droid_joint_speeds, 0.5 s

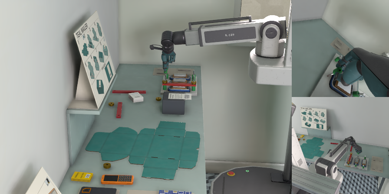R joints 4 80 56 -38 -77 88, 601 -150 109, 0 0 -100, 10 -100 0, 13, tips 15 33 122, 24 61 123, 6 62 123, -8 29 69, -17 31 62. Torso joints 697. Base. Camera 229 2392 941, 17 -91 -37, -98 -19 0

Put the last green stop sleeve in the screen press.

[0.00, -0.03, 0.007, -0.01, 0.00, 0.00, 1.00, 0.002, 0.020, -0.008, -0.003, -0.010, -0.002, 0.000, -0.010, -0.004, 0.000, 0.000, -0.011, 0.001, -0.002, -0.009, 0.000, 0.000, 0.000, 0.000]
